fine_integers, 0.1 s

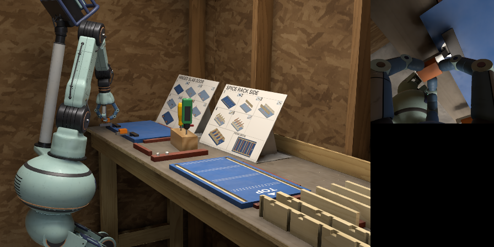R 228 340 58, 7 9 -99, 51 -86 -4, 26, tips 0 -23 132, 18 10 133, -17 10 133. Base. Camera -621 -2127 548, 46 87 -19, 88 -47 0
22811,33962,5797,-29665,-8120,-1454,2645,0,-2331,13188,1809,960,13255,-1714,1007,13258,0,0,0

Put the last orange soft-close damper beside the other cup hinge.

22831,33954,4598,-29729,-8249,-1671,1179,0,-1863,12929,1689,800,13192,-1416,492,12977,6,-10,0
